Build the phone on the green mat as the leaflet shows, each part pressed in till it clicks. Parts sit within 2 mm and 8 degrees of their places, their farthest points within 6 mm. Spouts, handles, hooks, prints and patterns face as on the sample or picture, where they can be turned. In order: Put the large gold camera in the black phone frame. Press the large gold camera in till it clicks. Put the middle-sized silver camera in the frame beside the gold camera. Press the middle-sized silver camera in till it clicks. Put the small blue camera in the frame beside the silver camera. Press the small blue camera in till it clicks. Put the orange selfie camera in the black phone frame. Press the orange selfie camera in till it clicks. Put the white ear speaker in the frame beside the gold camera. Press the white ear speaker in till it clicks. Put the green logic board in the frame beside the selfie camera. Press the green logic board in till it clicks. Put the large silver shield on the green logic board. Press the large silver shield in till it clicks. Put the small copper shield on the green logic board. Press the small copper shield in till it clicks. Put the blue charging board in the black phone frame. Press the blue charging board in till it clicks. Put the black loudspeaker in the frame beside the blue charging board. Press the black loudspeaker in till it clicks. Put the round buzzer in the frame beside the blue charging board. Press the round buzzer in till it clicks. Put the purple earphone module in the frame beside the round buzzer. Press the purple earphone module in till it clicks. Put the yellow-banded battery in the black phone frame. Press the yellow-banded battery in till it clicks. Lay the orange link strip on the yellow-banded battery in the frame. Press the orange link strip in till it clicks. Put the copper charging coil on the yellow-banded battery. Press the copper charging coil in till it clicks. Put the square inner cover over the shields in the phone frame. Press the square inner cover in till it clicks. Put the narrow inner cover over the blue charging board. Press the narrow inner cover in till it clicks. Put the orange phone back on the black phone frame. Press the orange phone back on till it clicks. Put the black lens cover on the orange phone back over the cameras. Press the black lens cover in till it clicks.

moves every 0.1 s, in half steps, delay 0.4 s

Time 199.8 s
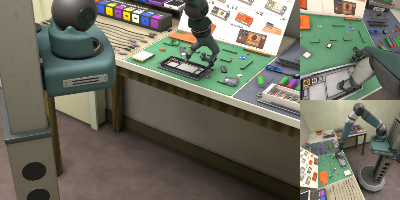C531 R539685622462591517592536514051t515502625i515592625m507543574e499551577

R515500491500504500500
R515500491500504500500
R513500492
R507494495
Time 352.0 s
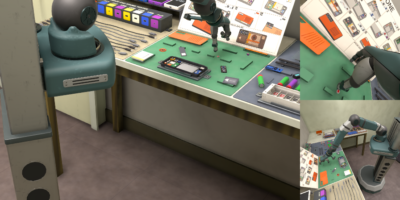C531 R564683662515599506561486578051t515502625i515591625m507543574e501569590

R498500488494496499500t501511495i501488499
R498500488494496499500t501509498i501488500
R498500488494496501500t501510499i501495500
R498500488494496501500i501496500
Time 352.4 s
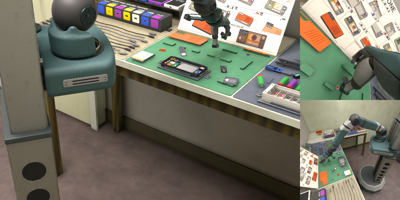C531 R564683659516599503559488580029t516515610i516575608m507543574e501568590

R498500488494496499500t500506500i500498500
R498500486t499497500i500497499
R497500484496498501500t500502498i501492497m500500498
R499502482496498501500t501502500i500499500m499500500
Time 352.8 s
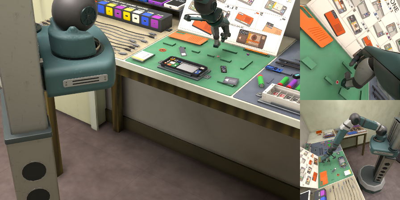C531 R564683657516599499556492582011t517527606i518563608m507543574e501567589

R499504480496498501500i500502501
R499508482t501501500i500501501m500500501
R497512484498500500500t500501500i500502500
R498514486498500500500
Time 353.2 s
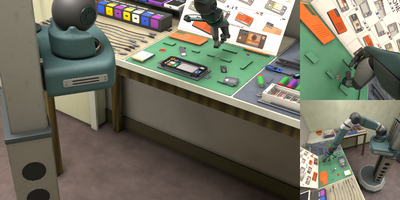C531 R563683654516599496555495583005t517530606i519557606m507543573e501566588

R500514490
R501514494
R499514496
R500512498
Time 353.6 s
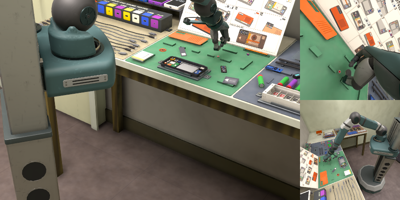C531 R562685650516599494554496584004t518532606i519560607m506543574e502565587

R500510498
hold
R500502500
hold
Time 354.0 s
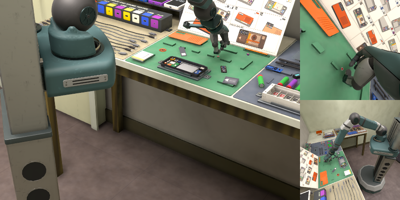C531 R562688649516598494554497584004t518533606i518561607m506543574e502567587

hold
R493512505500498500500
R487522508500496500500
R491522506
R496516501
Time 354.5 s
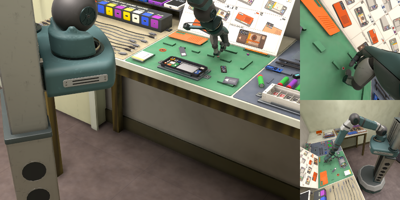C531 R562689649516598494554497584004t518533606i518561607m506543574e503568588

hold
hold
hold
R500500500t500505500i500496500
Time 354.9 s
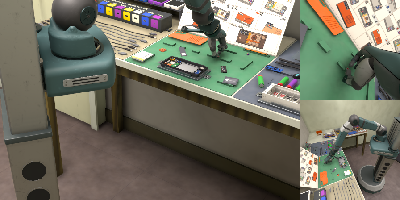C531 R561692650517598494553497585004t518533606i518561607m506543574e503570589

R502500500
Ri500496500
Ri501496500
Ri501496500
Rt500498499i500499499
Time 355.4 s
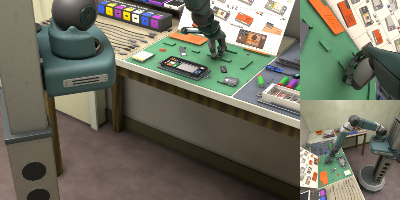C531 R561693650516598494553497585003t518534606i518560607m506543574e503571589

Rt500501498i500498498m500500497
hold
R500500500500500500500t500503499i500497499m500500497
Rm500500497
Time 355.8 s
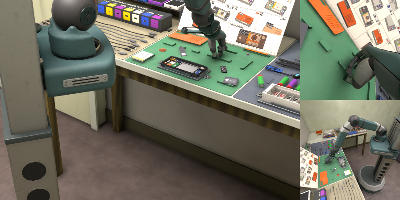C531 R561693650517598494553497585000t518537607i519556608m506543574e503571589

Rm500500497
Rm500500497
Rm500500497
R500496500i501496499m500500497
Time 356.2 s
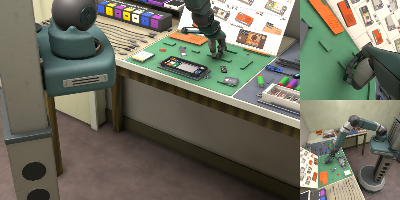C531 R561693650516598494553497585000t518536606i519556607m507543571e503571589

R500490500
R497482496
R493474493t500504498m500501499
R493476493
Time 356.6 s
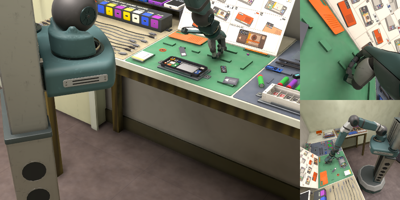C531 R561693650516598494553497585000t518536606i519556608m507543567e503571589

R495486497
hold
hold
R486488476494498503500
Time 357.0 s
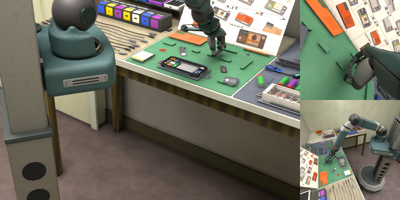C531 R560690649516598494553497585000t518536606i519555608m507544565e502568588

R469480449490498504500
R453482427487496506500
R445494414483496509500
R444500410480496512500
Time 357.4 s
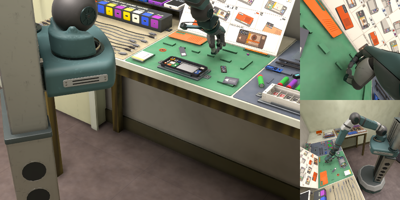C531 R560688649516598494553497585000t517536606i519555608m507544565e501566588

R444500408480496512500
R441500407480494512500
R444502410482496511500
R458510430487498508500
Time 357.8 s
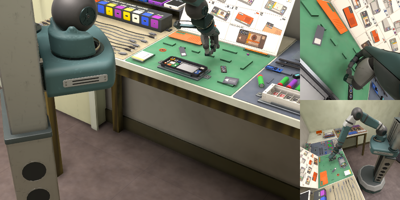C531 R551685635513598485551506586000t517536606i519555608m507544565e499557583

R472518454491498506500
R488514478
R497506492
hold
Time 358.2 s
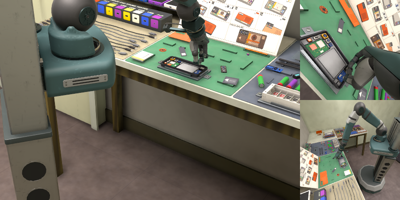C531 R538685616506596473547521586000t517536606i519555608m507544565e496549577

hold
R502502500t501503499i500497498
R502506500m500500501
R500506498t501502499i500498498
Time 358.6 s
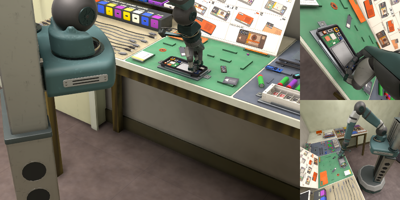C531 R534688610504595470546525585000t517536606i519555608m507544565e496549577

R500504498m500500502
R500502500m500499503
Rt500501499
Ri500499499m500500503
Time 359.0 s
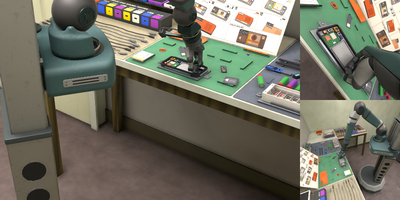C531 R534688610504595470546526585000t518536607i519555608m507544565e497549577

hold
Rt500501500i500499500m500500501
Rm500500499
Rt500499500i500501500
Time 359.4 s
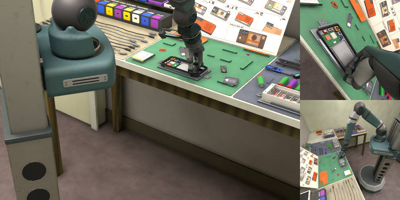C531 R534689610504595470546526585000t518536607i519555608m507543568e497550577

Rt500496501i500503500
Rt500496500i500504500
Rt500499500i499505500m500500502
Rm500500503
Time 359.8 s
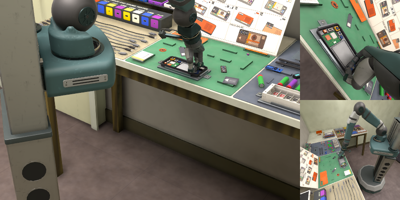C531 R534689610504595470546526585000t518535607i519555608m507544569e497550577

Rm500500504
Rm500499503
R500494500m499500502
R500486500500502500500m499500502
